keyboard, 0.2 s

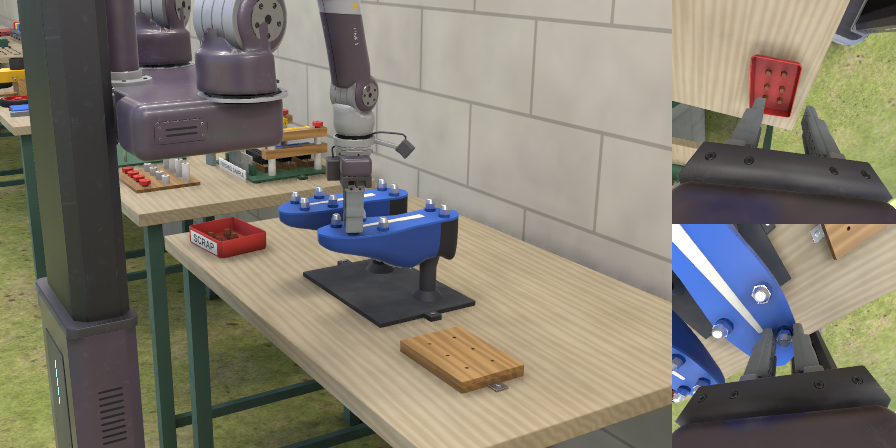R 27 451 1457, -1 100 1, 11 1 -99, 25. L -243 428 1853, 0 100 0, -81 0 -59, 50. Base. Camera 641, 0 30 95, 100 1 0

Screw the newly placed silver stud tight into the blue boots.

R> q7 x25
